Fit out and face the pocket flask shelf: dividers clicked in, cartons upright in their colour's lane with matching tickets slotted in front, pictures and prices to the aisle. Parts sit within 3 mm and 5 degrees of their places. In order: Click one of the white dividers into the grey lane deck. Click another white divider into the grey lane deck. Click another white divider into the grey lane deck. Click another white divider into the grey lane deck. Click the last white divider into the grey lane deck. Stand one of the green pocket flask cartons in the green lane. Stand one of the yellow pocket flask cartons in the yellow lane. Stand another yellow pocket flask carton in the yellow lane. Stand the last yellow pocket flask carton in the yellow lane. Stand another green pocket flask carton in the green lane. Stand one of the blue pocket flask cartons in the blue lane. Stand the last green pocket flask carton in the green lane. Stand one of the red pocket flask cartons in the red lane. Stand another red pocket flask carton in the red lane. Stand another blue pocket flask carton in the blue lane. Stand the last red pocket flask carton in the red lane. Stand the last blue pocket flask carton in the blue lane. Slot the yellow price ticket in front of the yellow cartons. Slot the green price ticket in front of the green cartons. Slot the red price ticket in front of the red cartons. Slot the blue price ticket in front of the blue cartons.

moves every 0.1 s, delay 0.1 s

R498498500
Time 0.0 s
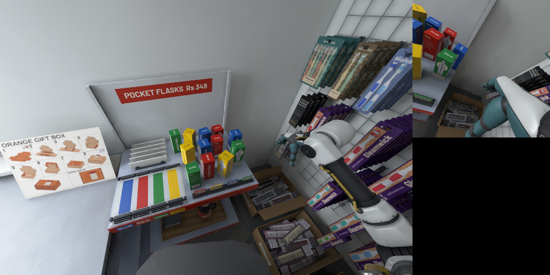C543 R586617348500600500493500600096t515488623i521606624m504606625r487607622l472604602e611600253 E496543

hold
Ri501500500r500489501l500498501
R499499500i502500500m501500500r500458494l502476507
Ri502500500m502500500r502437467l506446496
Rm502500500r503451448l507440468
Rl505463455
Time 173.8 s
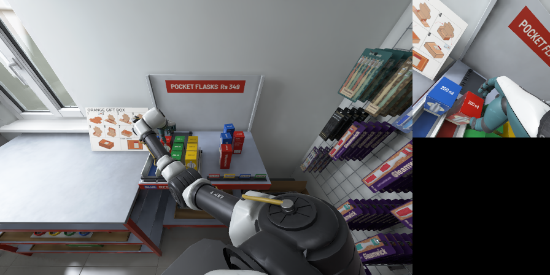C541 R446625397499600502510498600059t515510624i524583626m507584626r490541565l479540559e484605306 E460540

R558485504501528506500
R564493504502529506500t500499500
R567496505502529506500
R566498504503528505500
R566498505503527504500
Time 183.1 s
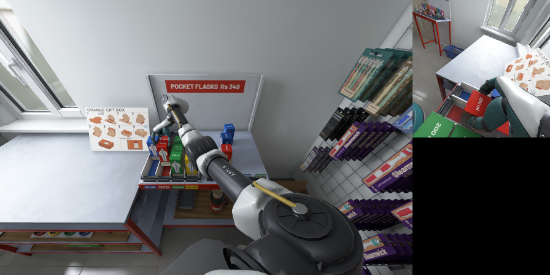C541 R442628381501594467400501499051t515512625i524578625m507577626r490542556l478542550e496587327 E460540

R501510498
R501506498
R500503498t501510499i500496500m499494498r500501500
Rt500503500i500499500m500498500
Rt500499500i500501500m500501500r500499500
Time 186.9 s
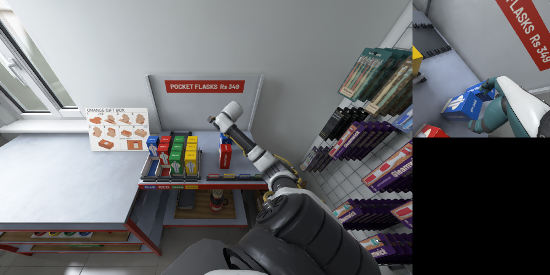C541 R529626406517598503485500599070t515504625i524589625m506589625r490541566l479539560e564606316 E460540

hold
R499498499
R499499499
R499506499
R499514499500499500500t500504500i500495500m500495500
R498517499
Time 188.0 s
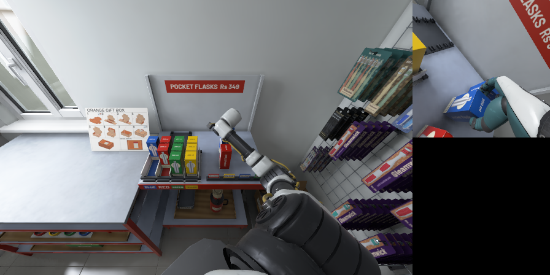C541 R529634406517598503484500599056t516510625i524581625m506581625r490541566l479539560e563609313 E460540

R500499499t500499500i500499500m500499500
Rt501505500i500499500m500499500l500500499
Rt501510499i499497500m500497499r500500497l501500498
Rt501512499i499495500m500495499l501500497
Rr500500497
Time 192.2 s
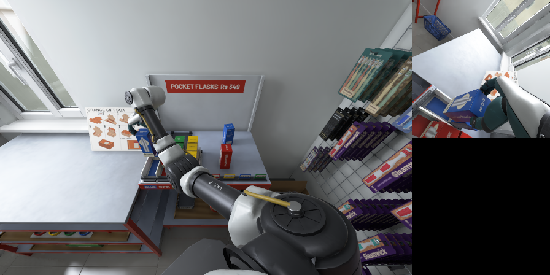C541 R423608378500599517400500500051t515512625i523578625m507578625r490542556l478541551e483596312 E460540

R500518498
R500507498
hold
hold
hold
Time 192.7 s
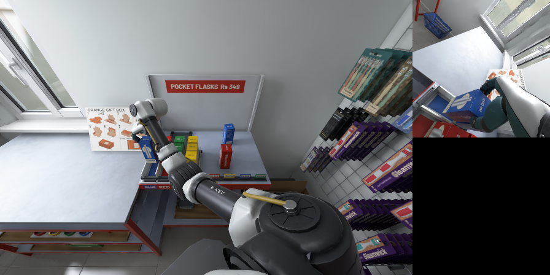C541 R423618378500598517400500500051t515512625i523578625m507578625r490542556l478541551e484601310 E460540

hold
hold
R500497498
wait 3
R500503500501500500500
R500510502501499500500
R500519503501499500500
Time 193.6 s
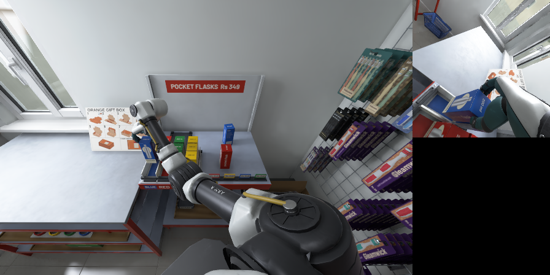C541 R423619378500598518400500500051t515512625i523578625m507578625r490542556l478541551e484601310 E460540

R499522504501499500500
R499521502
R500517500
R500514498
R501511498
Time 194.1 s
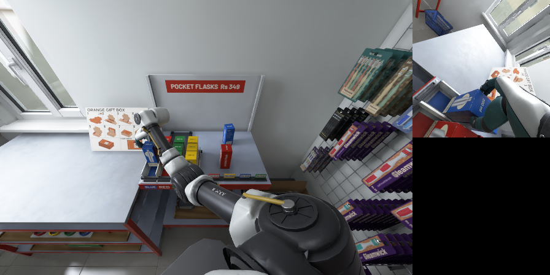C541 R423629380500598519400500498051t515512625i523578625m507578625r490542556l478541551e486603309 E460540

R500506498
R500503499t500509499i500496500m499495499
Rt500503500i500499500m500498500
Rt500499500i500501500m500501500
Rt500497500i500503500m500503500
Ri500503500m500503500
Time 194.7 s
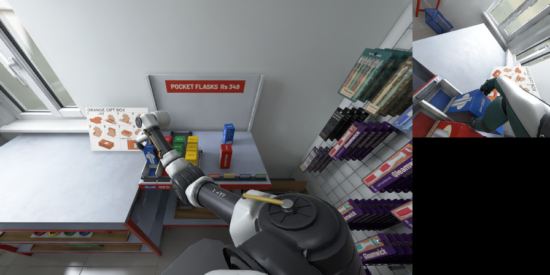C541 R423633380500598519400500499053t515510625i524579625m507578626r490542556l478541551e487605309 E460540

hold
Rt500499500
Rm500501500
Rt500501500i500502500m500502500r500499502l500499501
Rt500502500m500502500r500499504l500499503
hold
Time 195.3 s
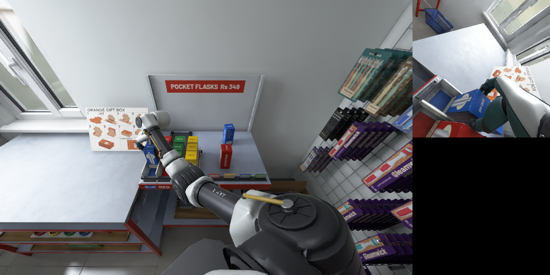C541 R423633380500598519400500499059t515508625i524582625m506582625r490542557l478541552e487604309 E460540

Rr500497504l501498503
R500498498r500498503l501498503
R500497498r500500502
Rt500505500i500495500m500495500r500501504l500501504
hold
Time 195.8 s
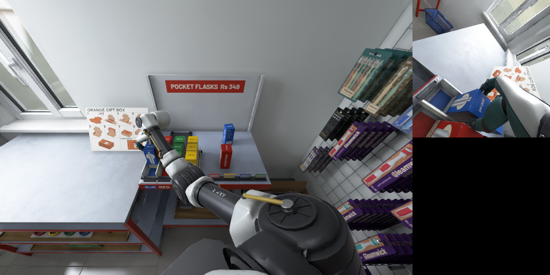C541 R423633380500598519400500499058t515509625i524583625m506583625r490540563l479538557e487605309 E460540

Rt500505500i500495500m500495500
Rt500501500i500499500m500499500
Rt500506500i500498500m500498499r500500499
Rt500511499i500496500m500496499r500500497l500500497
Rt500513499i499495500m500495499l501500497
Rr500500497
Rt501512499i499493499m500493499r500500497l501501498
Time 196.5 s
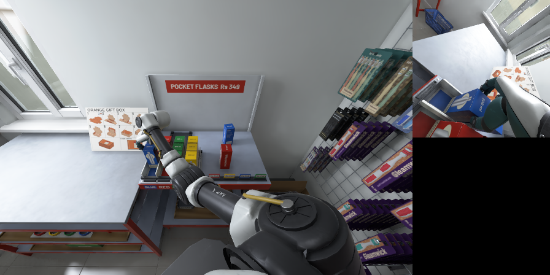C541 R423633380500598519400500499051t515513625i524579626m507579625r490540563l479540557e487605309 E460540

Ri500493499l500500498
Rr500500497l500500498
Ri500494499l500500498
Rr500501497l500501498
R500497498
R500494498r499501498l500501498
R500492499
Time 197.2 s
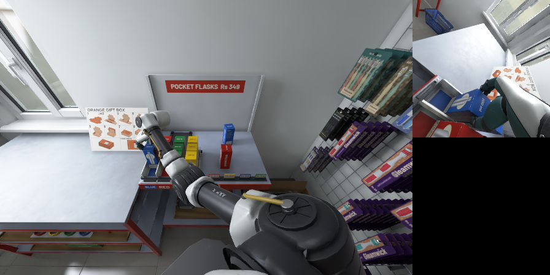C541 R423633380500598519400500499051t515512625i524578625m507579625r491541558l479541553e487605309 E460540

R500491499
Rr500502499l500501499
R500495498
hold
hold
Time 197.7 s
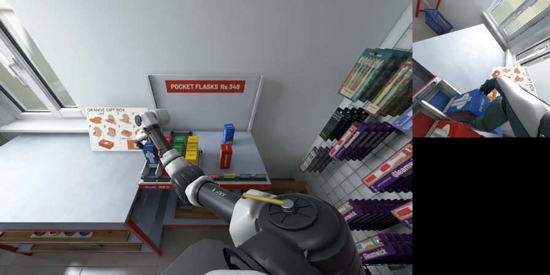C541 R423631380500598519400500499051t515512625i524578625m507579625r490543556l478542551e486604309 E460540

hold
R499498500501500501500
hold
R500501500
R500503499
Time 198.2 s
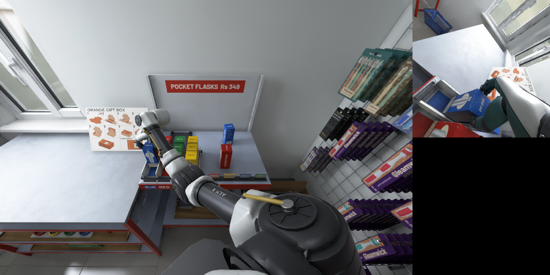C541 R423631381499598519400499499051t515512625i524578625m507579625r490543556l478542551e487604309 E460540

R500504499
R500504498t501510499i499496500m499495499
Rt500503500i500499500m500498500
Rt500499500i500501500m500501500
Rt500497500i500503500m500503500
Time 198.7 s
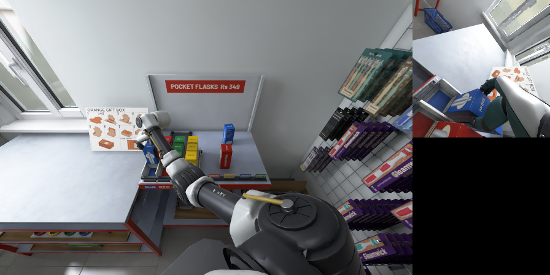C541 R423633381499598520400499499052t515512625i524579625m507579626r490543556l478542551e487605309 E460540

Rt500497500i500503500m500503500
hold
Rt500499500i500502500m500502500r500499502l500499502
Rt500501500r500499504l500499503
Rr500497505l501498506
Rr500499506l500499503
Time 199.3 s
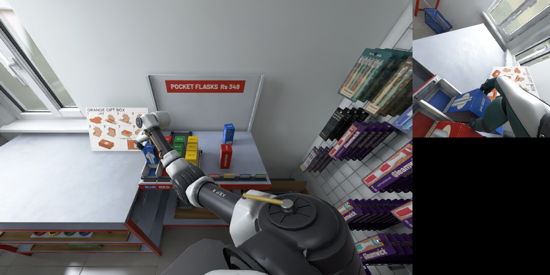C541 R423633381499598519400499499059t515509625i524583625m507583626r490542558l478541553e487605309 E460540

Rl501498503
Rr500501503l501499503
R500495499501501500500r500500502
R500488499501503500500r500500502l500500502
R502481498501508500500
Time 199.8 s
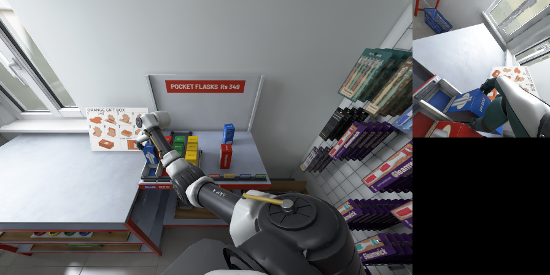C541 R423633381499598520400499499058t515510625i524583625m507583626r490541565l479539558e487605309 E460540

R506474498501515500500
R519473497502523499500t500495500i500506500m500506500
R537475498503528499500
R552479498503530499500
R560484499502529499500
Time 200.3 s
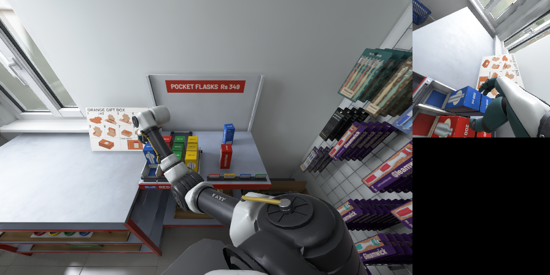C541 R428623381504598521403499523064t515507625i524587626m507587626r490541566l479539559e487609304 E460540

R564490499502528498500
R566495500502527497500
R566498499502526497500
R566498499501526497500
R567499499501525497500
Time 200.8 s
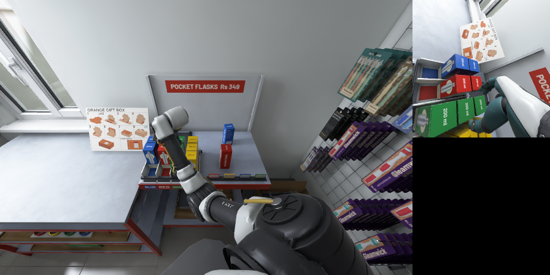C541 R462618381518596520428499569069t515505625i524589625m507589626r490541566l479539559e500620301 E460540

R568498500501525497500
R568500500501524497500
R567501500501524497500
R566504499501523497500
R564508499501522497500
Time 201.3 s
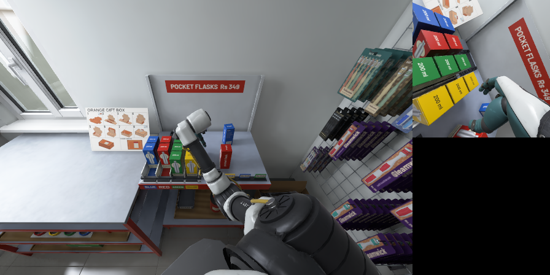C541 R497619381528595511464500593069t515505625i524589625m507589626r490541566l479539559e525625305 E460540

R557511499500519498500
R548512499500516498500
R534509499500512498500
R521507499500508499500
R510504499500504499500
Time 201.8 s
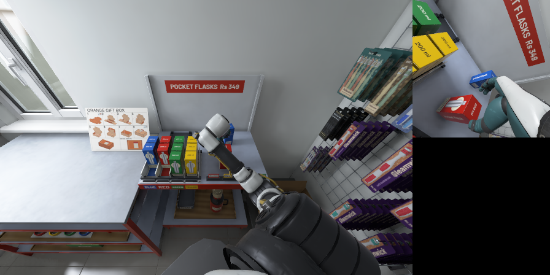C541 R523624381534594502494500600069t515505625i524589625m507589626r490541566l479539559e554620305 E460540

hold
hold
R499498500500500500500
hold
hold
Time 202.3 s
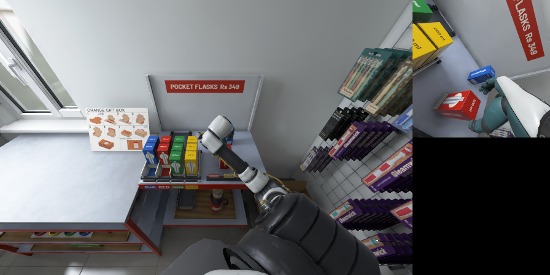C541 R526626381534594501498500600069t515505625i524589625m507589626r490541566l479539559e558619305 E460540

hold
hold
R498499499
hold
hold
hold
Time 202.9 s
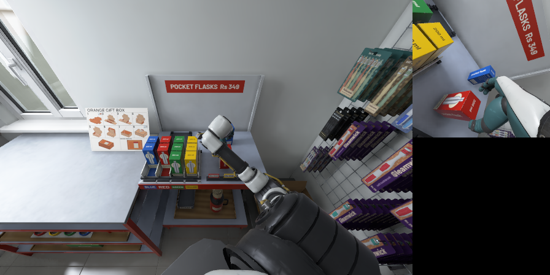C541 R526626381534594501498500600069t515505625i524589625m507589626r490541566l479539559e558619305 E460540

R499507499
R499515499t500504500i500495500m500495500
R499518499
R499515498t500504500i500495500m500495500
R499510499t500503500i500495500m500495500
R499507499t500503500i500495500m500495500
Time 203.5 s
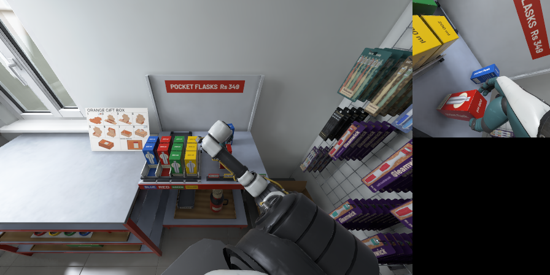C541 R526632381534594501498500600060t515509625i524584625m507584626r490541566l479539559e558621302 E460540

Rt500503500i500495500m500494500
Rt500504500i500495500m500494500
Rt500500499i500499500m500499500
Rt500505500i500498500m500498499r500500499l500500499
Rt500510499i499497499m500496498r500500497l501500497
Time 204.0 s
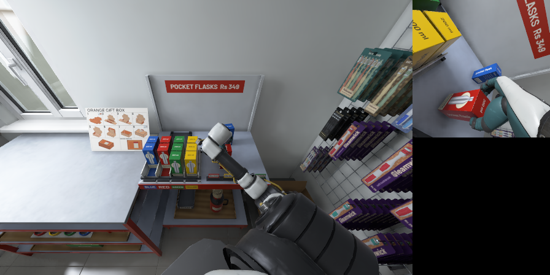C541 R526634381534594501498500600053t515510625i524579626m507578626r490541566l479539559e558622301 E460540

Rt500512499i499495499
Rm500495499r500500497l501501497
R499494499t501512499i500493500m500493499r500500497
R499486499l500500498
R499472499r500500497l500500498
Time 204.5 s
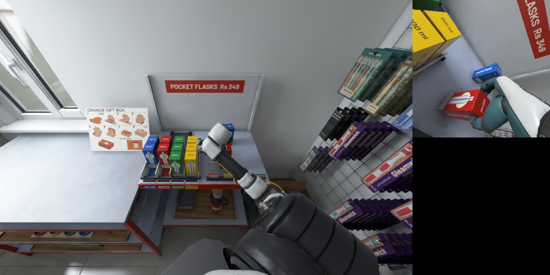C541 R526634381534594501498500600051t515512624i524578625m507578625r490541562l479540555e558622301 E460540

R499455499
R499442499500498500500r500501497l500501498
R499439499500494500500
R495443501500489499500
R489452506500484499500m499494499r499501498l500501499
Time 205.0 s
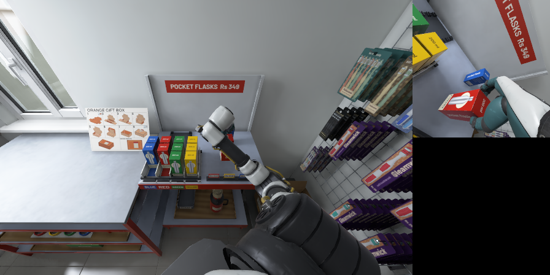C541 R526613381534594502494500600051t516512624i524578626m507578625r490541558l479540552e559613311 E460540

R477463514501482500500
R462472522501481500500
R450478527501481500500
R440480528501480499500
R437483524501480499500
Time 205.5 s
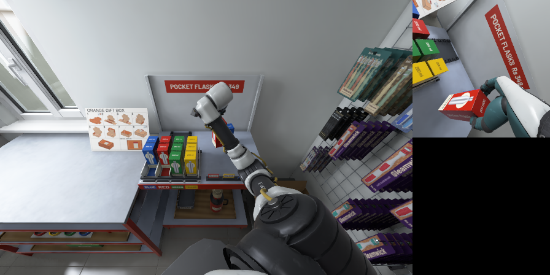C541 R513596389532594513465499594051t516512624i524578626m506578626r490542556l478541551e539609321 E460540

R435487516501479499500
R435490506501478500500
R435493495501478500500
R435495483501478500500
R437497471501478500500
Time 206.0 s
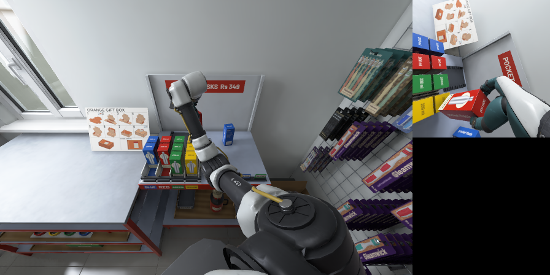C541 R481590397526593524433499575051t516512624i524578626m506578626r490542556l478541551e506603321 E460540

R442498462500478501500
R449498453500478501500
R455498448499478500500
R462498446499478500500
R469498451499478500500
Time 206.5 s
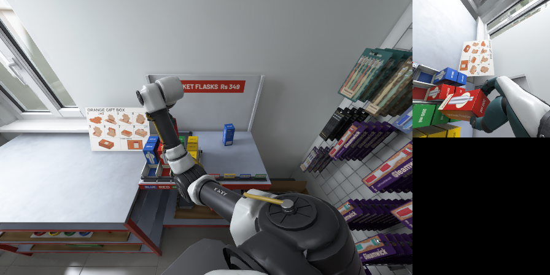C541 R452590378515593533410499544051t516512624i524578626m506578626r490542556l478541551e487605309 E460540

R479500463499478500500
R489504477499479500500
R497513490499480500500t499512499r500501499l500500499
R501524497499484500500
R501538499499491500500
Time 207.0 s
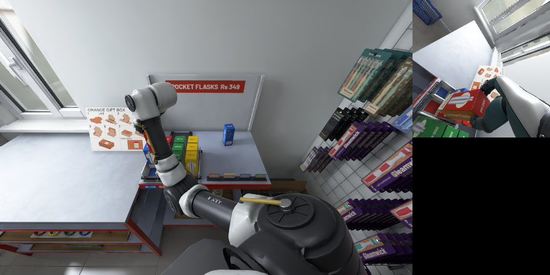C541 R442592363503594535400500508051t516512624i524578626m506578626r490542556l478541551e483607302 E460540

R500545499499497500500
R500546498
R500538498
R500526498
R500514499
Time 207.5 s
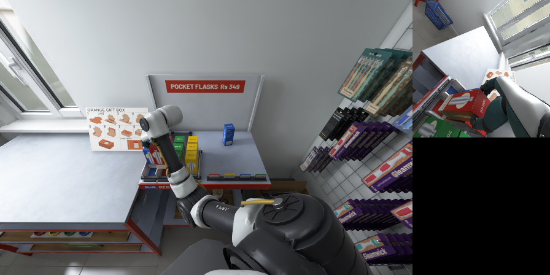C541 R442614363500594534400500500051t515512624i524578626m506578626r490543555l478541550e492619296 E460540

R500504499
hold
hold
hold
hold
hold
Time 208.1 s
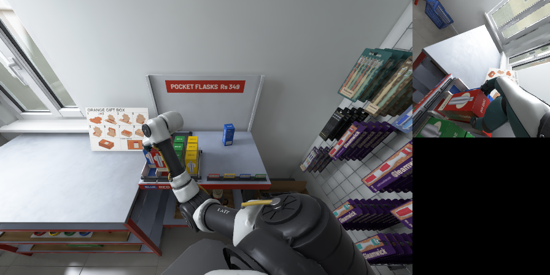C541 R442618363500594534400500500051t515512624i524578626m506578626r490543555l478541550e493620295 E460540

R500497498
hold
hold
R500498498t501512499i499494499
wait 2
R500503500
R500509502
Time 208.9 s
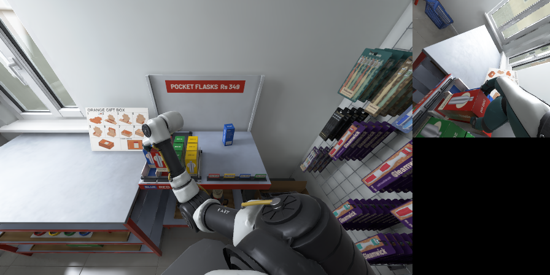C541 R442618363500594534400500500051t515512624i523578626m506578626r490543555l478541550e493620295 E460540

R499517503
R499522504
R499522502
R500520500
R500515499500500501500
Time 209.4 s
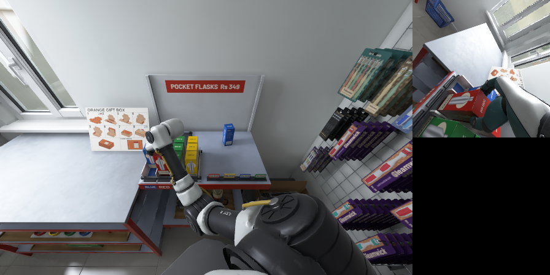C541 R442628365500594534400500500051t515512624i523578626m506578626r490543555l478541550e497623293 E460540

R500512498
R500507498500500500500
R500504498t500511499i500495499m500495499
R500501499t500504500i500498500m500498500
Rt500499500i500501500m500501500
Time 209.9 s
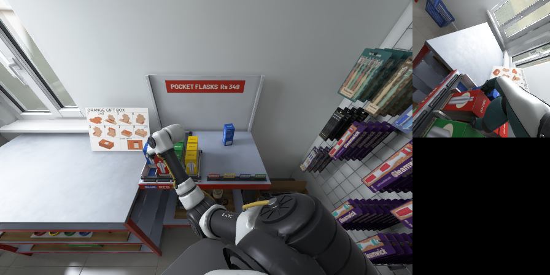C541 R442633365500594534400499500051t515512624i524578625m506578626r490543555l478541550e499625291 E460540

Rt500497500i500503500m500503500
Rt500497500i500504500m500504500
hold
Rt500498500
hold
hold
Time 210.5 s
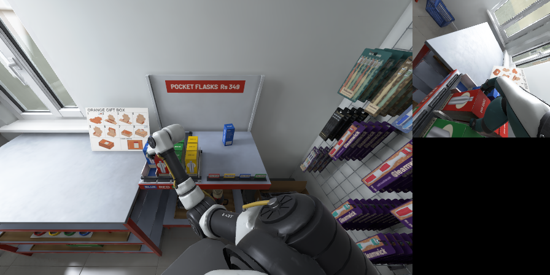C541 R442633365500594534400500500059t515508624i524582626m506582626r490543555l478541550e499625291 E460540

hold
Rt501499500
hold
R500499498t501498500
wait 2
R500499499
hold
R500498499
R500493499t500500499
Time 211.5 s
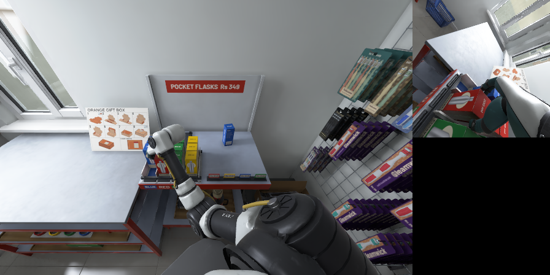C541 R442634365500594534400500500061t515506624i524582626m506582626r490543555l478541550e499625291 E460540

R500487499500502500500
R499480499498509500500t500501500
R500477499496518501500t500497501i500505500m500505500r500500501l500500501
R506476504494526501500i500507500m500507500r500498504l501498503
R515479511493532502500r500497505l500499504
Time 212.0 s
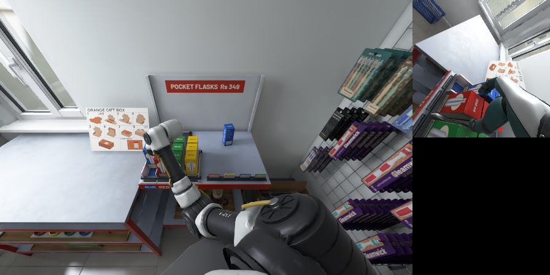C541 R442627365504595530401499516065t515505624i524585626m506585626r490543556l478541551e495623292 E460540

R524483518493535503500r500498506l501498504
R531488521493536504500l501499505
R535492524494535504500
R538494525494535505500r500500502
R540497526495534506500r500500502l500500502
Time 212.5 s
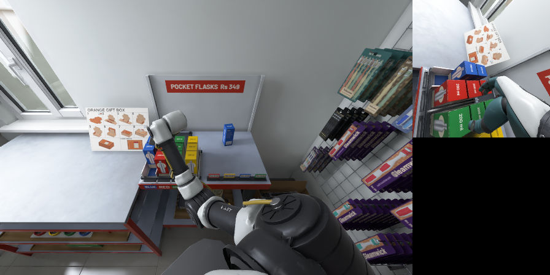C541 R457621375511599512428499570070t515504625i524589626m506589626r490540563l479539558e497621297 E460540

R541497527496534506500r500500502
R542498528497534507500r500500502
R543498528498533507500
R545498528498533507500
R545498528499533508500
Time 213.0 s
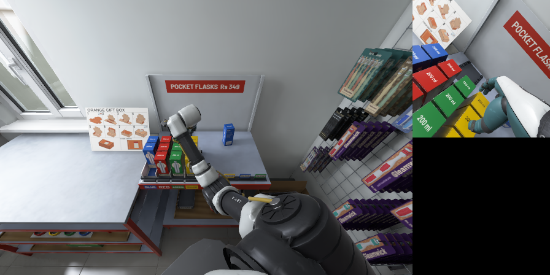C541 R478621389502600501479499598070t516504625i524589626m506589626r490540566l478539559e511620308 E460540

R545498528501533508500
R545499528501533507500
R546499528502533507500
R546500528503533507500
R546501527504532507500
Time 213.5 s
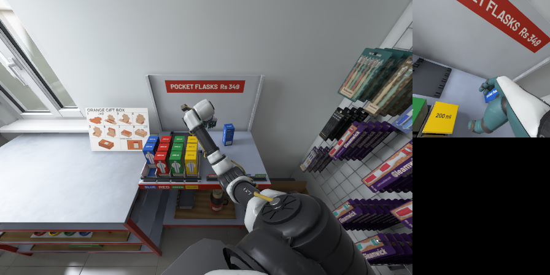C541 R500621404490599504536500593070t516504625i524589626m506589626r490540566l478539560e525615316 E460540

R546501527505532506500
R546502527505533506500
R545503527506533505500
R543503527507532504500
R540504525507531503500
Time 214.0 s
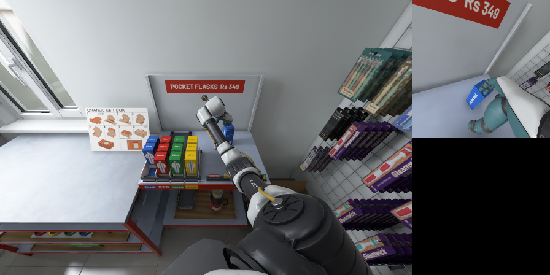C541 R523623419486597520581500559070t516504625i524589626m506589626r490540566l478539560e532608323 E460540

R534503520506527503500
R526503515505522502500
R516502509504516501500
R507502503503511500500
R502500499502506500500
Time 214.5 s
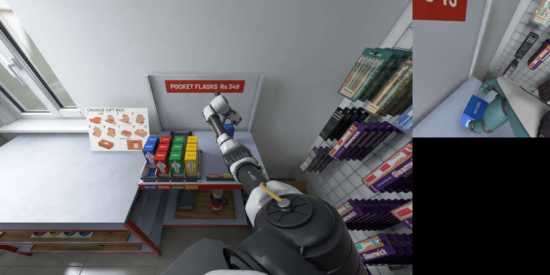C541 R537625429492594532597500523070t516504625i524589626m506589626r490540566l478539560e529600329 E460540

hold
hold
hold
hold
R500507498
R500514498t499504500i500496500m500495500
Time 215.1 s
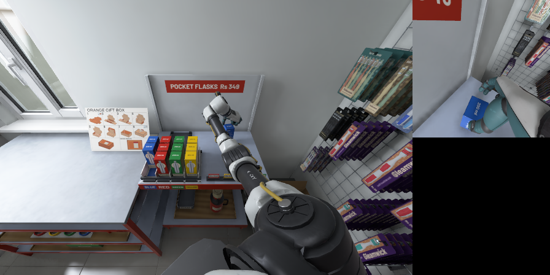C541 R538626429493594534598500520070t516504625i524589626m506589626r490540566l478539560e528599329 E460540

R499517497
R499513497500501500500i500496500m500495500
R499510497t500503500i500496500m500495500
R500506498t500503500i500495500m500495500
R500502498t500503500i500495500m500494500
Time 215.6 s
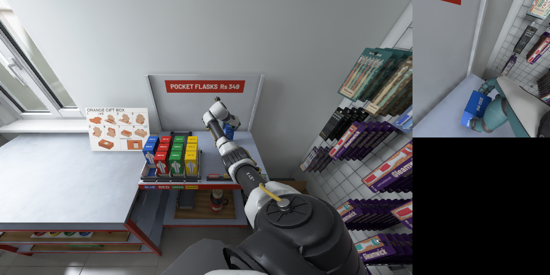C541 R537634429493594534598500519059t515508625i524583626m506582626r490540566l478539560e527601328 E460540

Rt500503500i500495500m500494500
Rt500504500i500495500m500499500
Rt500499500i500495500
Rt500501500i500499500m500497499
Rt500506500i500498500m500494499r500500499l500500499
Rt501512499i499496499m500494498r500500497l501500497
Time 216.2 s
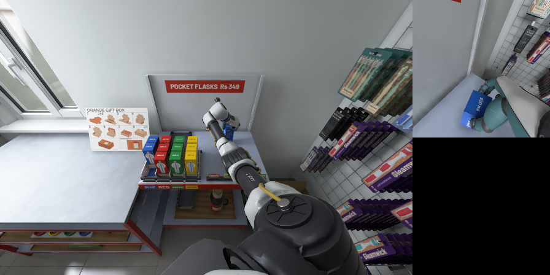C541 R538634429493594534598500519054t515509625i524577626m506578626r490540566l478539560e527601328 E460540

Rt501513499i499495499m500494499
Rt500513499i499494499m500493499r500500497l501501497
R500497497r500500497l501501497
hold
Rr500500497l500500498
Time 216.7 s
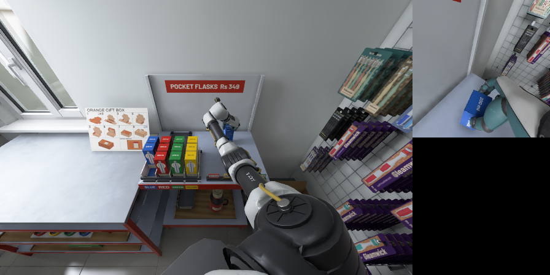C541 R537634429493594533598500519051t515511625i523577625m506577626r490540562l479540555e527601327 E460540

hold
Ri500494499r500501497l500500498
hold
R500493498500499500500
R500486498500497500500m500493498r500501499l500501499
R494474498500491499500
